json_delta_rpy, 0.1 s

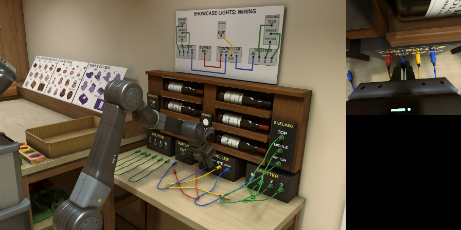R 697 -39 839, 53 -1 -85, -1 -100 0, 11. Base. Camera -347 -797 1414, 70 66 -26, 69 -72 1

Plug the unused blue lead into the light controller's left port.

{"arm": {"position": {"x": 2.3, "y": -0.3, "z": 0.0}, "grip": 0.00}}
